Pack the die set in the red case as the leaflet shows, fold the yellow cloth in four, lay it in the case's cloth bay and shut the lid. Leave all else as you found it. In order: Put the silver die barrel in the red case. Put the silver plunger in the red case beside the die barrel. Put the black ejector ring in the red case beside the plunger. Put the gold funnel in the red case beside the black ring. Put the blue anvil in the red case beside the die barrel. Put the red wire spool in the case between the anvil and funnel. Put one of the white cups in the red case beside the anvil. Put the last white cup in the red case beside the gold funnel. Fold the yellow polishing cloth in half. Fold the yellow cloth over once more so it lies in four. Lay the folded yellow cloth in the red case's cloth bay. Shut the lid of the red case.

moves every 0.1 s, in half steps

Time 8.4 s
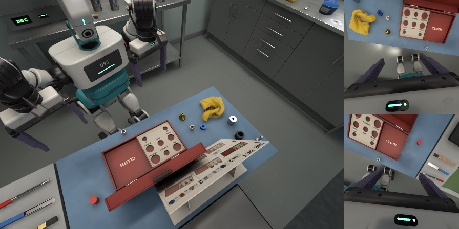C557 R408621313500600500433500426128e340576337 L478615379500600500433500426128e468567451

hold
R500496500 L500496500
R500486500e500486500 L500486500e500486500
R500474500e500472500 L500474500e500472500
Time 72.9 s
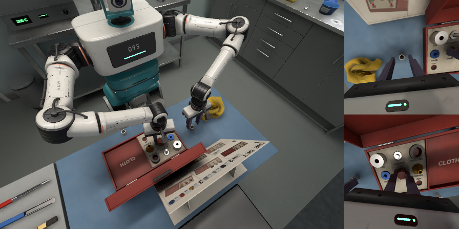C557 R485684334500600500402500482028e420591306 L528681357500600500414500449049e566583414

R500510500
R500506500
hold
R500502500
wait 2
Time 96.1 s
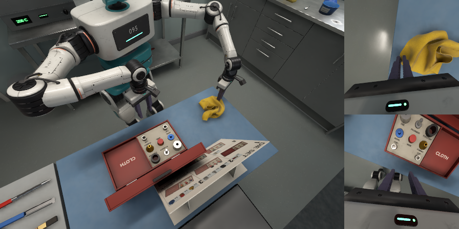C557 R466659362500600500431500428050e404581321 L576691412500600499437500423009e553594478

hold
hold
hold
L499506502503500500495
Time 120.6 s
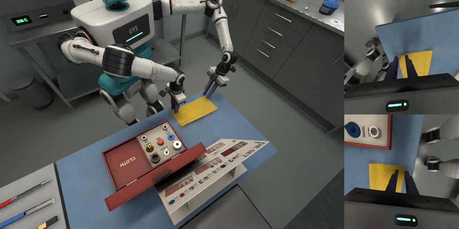C557 R504689388500600500451500587024e458575352 L554688415470594483549500413024e554590490

R490464499500498500500 L503464497500498500500
R486464488502490501500 L502470489503488500500
R480474483502478501514 L503482487508476499514
R474482475500470503500 L505490488508468499500
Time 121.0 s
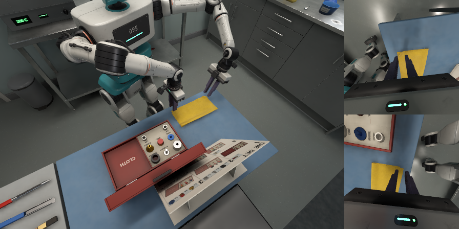C557 R502682387500600500446500584024e453570349 L555682414472594483554501416024e553587490

R469486468500466503500 L505494491508464499500
R466486466500464503500 L505496494510464498500e499494502
R465486464500464503500 L504496493510464498500
R465486467500464503500 L505498491508464499500
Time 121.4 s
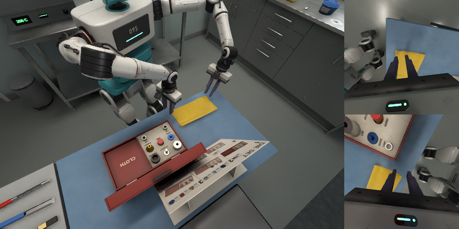C557 R494679379498600500424499565038e445568342 L556681412478596483577506437035e553585490

R465488467500464503500 L506498490507464498500
R465488464500464503500 L506496490510464498500e499498492
R463486463500464503500 L506496490510464498500e500502487
R464486466500464503500 L505498488508464499500
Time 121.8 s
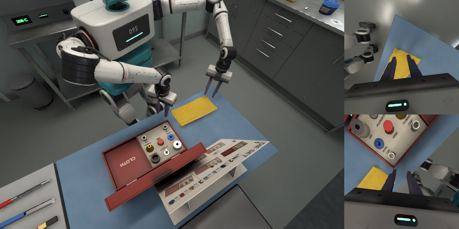C557 R487676372497600500410498544038e436567336 L557680410483597484590509458038e553584487

R464486466500464503500 L505496488508464499500
R464486466500464503500 L506496490510464498500
R465486464500464503500e450512472 L506496490508464497500e499496483
R465488464500464503500e450516472 L505496488508464497500e499504486
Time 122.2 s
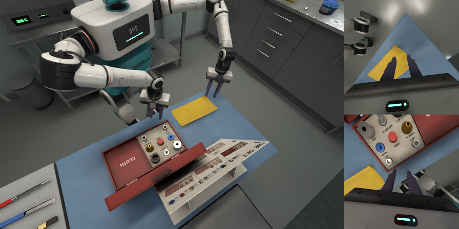C557 R478672364496600499401496514038e425567330 L558679407489599487599509488038e552582483

R464488466500464503500 L504498490508464499500
R465486464500462503500 L505496491508464499500
R465486464500462503500 L504496490508464499500
R465486464500464503500e448516484 L505496488510464498500
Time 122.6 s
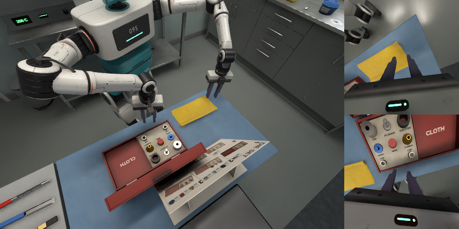C557 R470669356495600498401495485038e414568326 L559678405493599491598508517038e552581479

R465486464500464503500e449524485 L506496490510464498500
R465488464500464503500 L504498493510466498500
R467488468500466503500 L502500494507468498500
R474490475500474503500 L502506494504476498500e499508486
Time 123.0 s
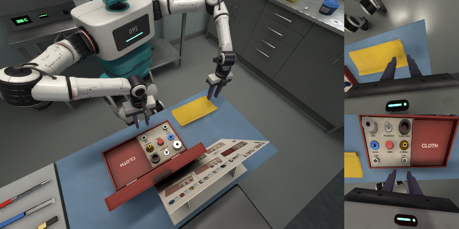C557 R463667349494600497408494462038e402572323 L560678403496600496592505540038e551580473

R482492481499482502500 L502510494504486498500
R491496489499490502500 L503510497503494500500e501514493
hold
L500500500
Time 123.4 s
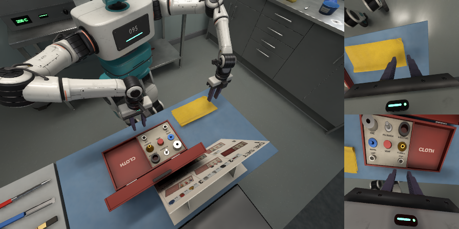C557 R460665346494600496413493451038e398572323 L561680402497600498587504549038e551582471

hold
hold
L500500500
L500508503500500500503
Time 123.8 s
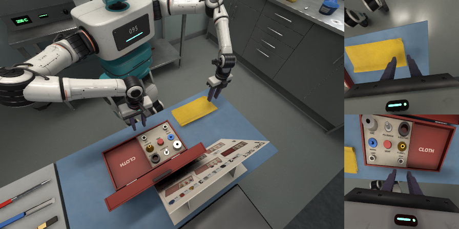C557 R460665346493600496413492451038e398572323 L560679402497600498587504548038e551582471

L499520507
L498532511500498500500
L498540511
L498542509
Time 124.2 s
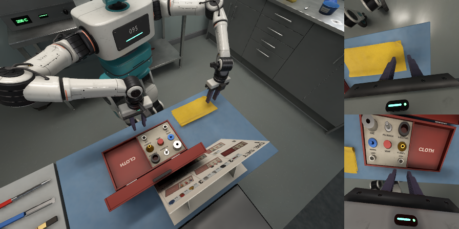C557 R460665346493600496413492451038e398572323 L560687404497600499587504549041e551585472

L499534504
L499524502
L500514500
L500508500
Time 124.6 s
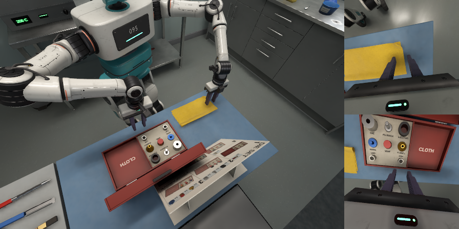C557 R460665346493600496413492451038e398572323 L560691405497600498587504549041e551588471

L500504500
L500504500500500500479
hold
L498504499
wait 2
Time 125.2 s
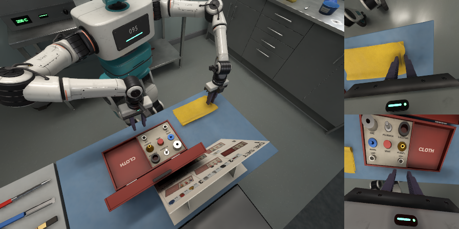C557 R460665346493600496413492451038e398572323 L560691404497600498587504549021e551588471

hold
L497504500500500500490
L490504496500500500490
L484506494500500500494
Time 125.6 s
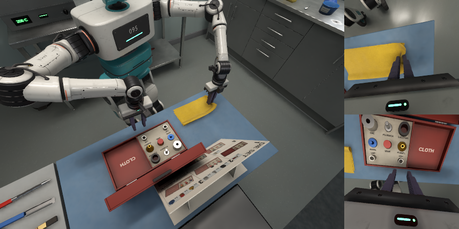C557 R460665346493600496413492451038e398572323 L559691404497600498587504549011e551588471

L481506491502500501495
L485506493
L490506496
L494506500500500500500
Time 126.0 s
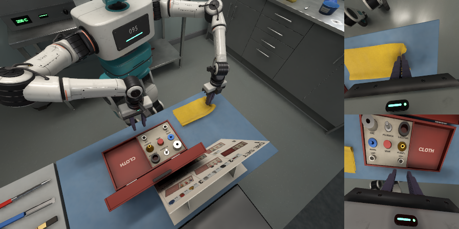C557 R460665346493600496413492451038e398572323 L557691402496600498587504550003e551588469

hold
L499506502
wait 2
L497492500
L496474499
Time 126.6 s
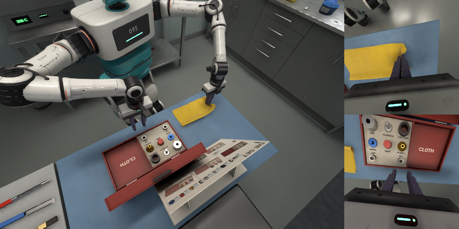C557 R460665346493600496413492451038e398572323 L556691402497600498587504550003e551587469

L491454495
L484440491
L473438485
L466442481
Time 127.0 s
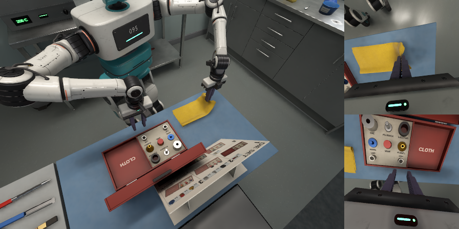C557 R460665346493600496413492451038e398572323 L553680401497600498587504550003e550581470

L468456482
L478472486e492480488
L488488492e494486492
L497496497
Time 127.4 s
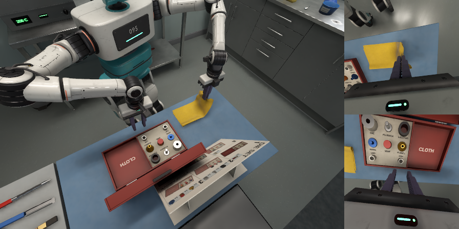C557 R460665346493600496413492452038e398572323 L547672397497600498587504550003e549576468

hold
hold
L485500490
L464502477
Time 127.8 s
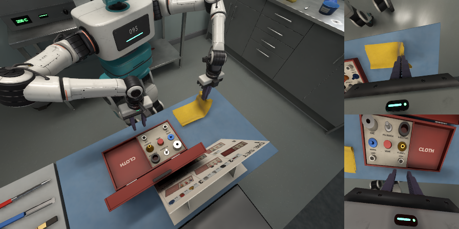C557 R460665346493600496413492451038e398572323 L545672396496600498587504550003e548576468

L442502463500502500500
L427504453500504500500
L424514450
L427524453
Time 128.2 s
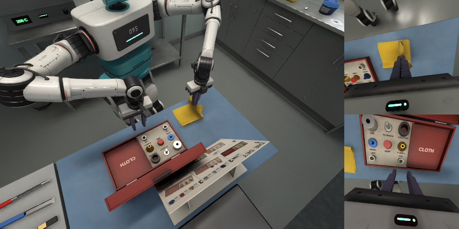C557 R460665346493600496413492451038e398572323 L529674386496600499588504548003e544577457

L432534460
L436542463
L447546470
L459546477
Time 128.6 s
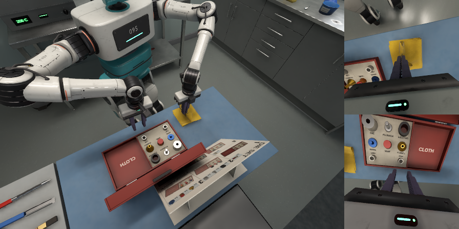C557 R460665346493600496413492451038e398572323 L516683378496600499588504548003e539582445

L472542484
L484534491500502500521
L493518496
L498506499
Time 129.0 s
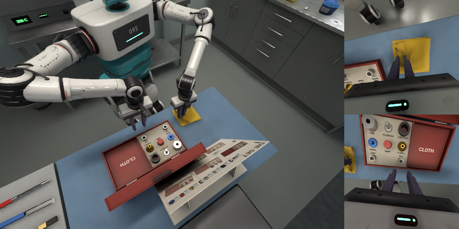C557 R460665346493600496413492451038e398572323 L513689377496600499588504547023e536586441

hold
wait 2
L500498500
L494496498
R503500503 L490494494
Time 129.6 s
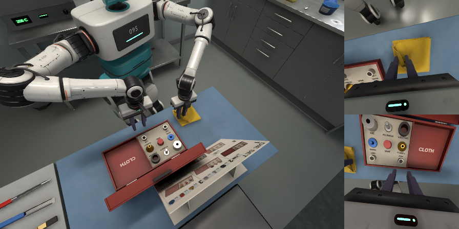C557 R460665346493600496413492451038e398572323 L513689377496600499588504547024e536586440

R515502510 L487494491
R531506519 L488492492
R555510532 L496480499
R574512543e595494516 L512468508e507472514
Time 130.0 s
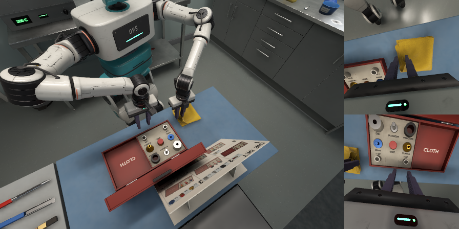C557 R467667350493600496413492452038e408572324 L510686375497600499588504547024e535585440

R583512548e601496524 L543466524
R584514549e597504528 L571472540
R585514552 L586478548
R586514551 L589480550500500500500
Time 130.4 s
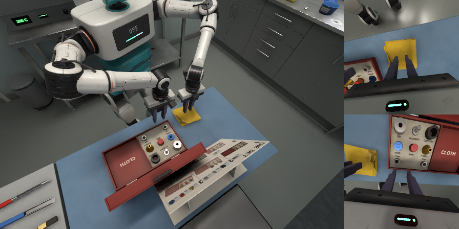C557 R485670361492600496413491452038e430572330 L524680383496600498588504547024e542580450

R584514549 L589480550
R584514549 L589480550
R584514549 L589480550
R583514548e572524557 L589480550
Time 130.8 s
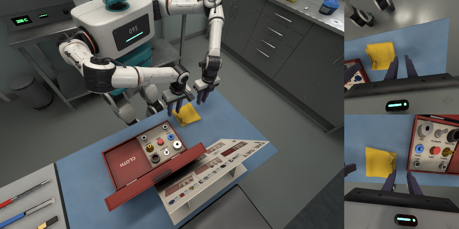C557 R504673372492600496413491452038e448578340 L544675394496600498588504547024e548579464

R586514548500502497500e567522563 L590480552
R586514548 L590482552
R583512548 L589482550
R578514544 L590480549
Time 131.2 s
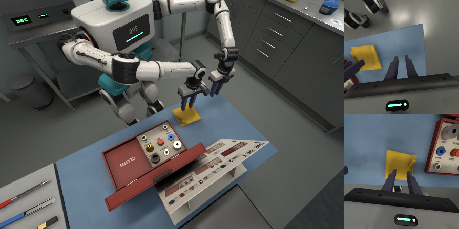C557 R523676383493600496412492453038e463585356 L564671405496600498588504547024e551579476

R558518531 L589480550e504496530
R534518516 L583482548e502496523
R513512503 L565484535e503504515
R504504498 L544490525
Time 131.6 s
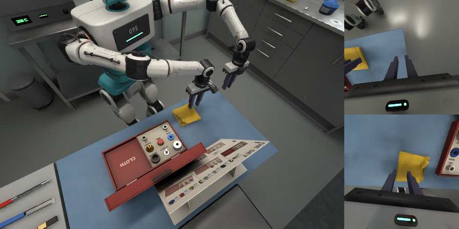C557 R531679388493600496412492452038e468590365 L581667415496600498588505547024e552580481

R501500498 L524496512
R501500498500500500500 L507500504
hold
hold
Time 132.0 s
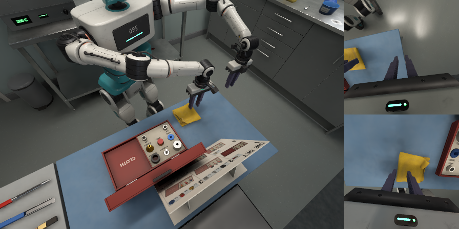C557 R531679388493600496412492452038e468590365 L584667417496600498588504547024e552580482

R501512498500502500504
R507526495
R510538495500504500500
R510544495
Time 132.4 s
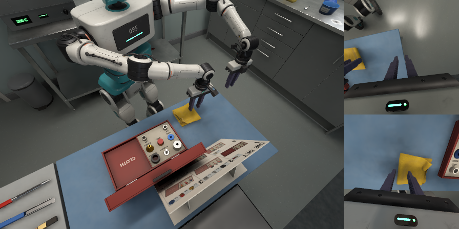C557 R532684387493600497411492454042e469594367 L584667417497600498588504547024e552580482

R507538495
R503528497
R500520500
R500512500
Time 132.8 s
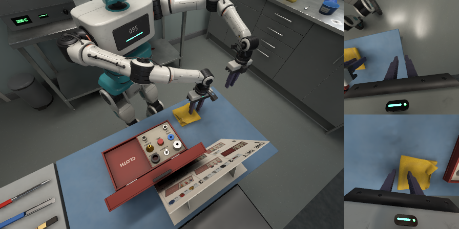C557 R533690386493600496411492454042e470599369 L584667417497600498588504547024e552580482

hold
R500504500500502500500
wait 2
R501504498500500500479
hold
R498504499
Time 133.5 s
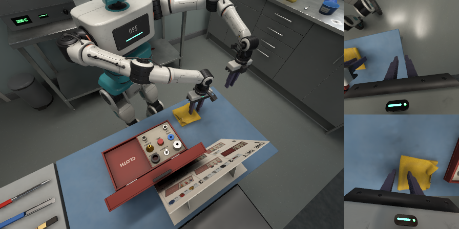C557 R533691386493600497411493455033e470599369 L584667417497600498588504547024e552580482

R498504499
hold
hold
R499504502500500500490
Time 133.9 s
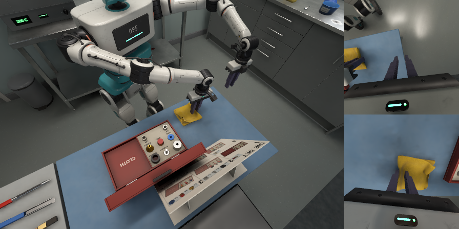C557 R533691386493600496411492455013e470599369 L584667417497600498588504547024e552580482

R493504496500500500490
R484504491500500500494
R479504490500500500494
R479504490502500501494
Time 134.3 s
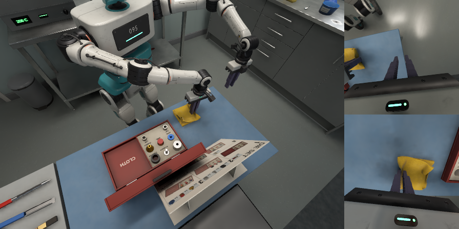C557 R530691385494600496411493455007e468597365 L584666417497600498588504547024e552580482

R485506493
R493506496
R498492499500500500500
R498478499
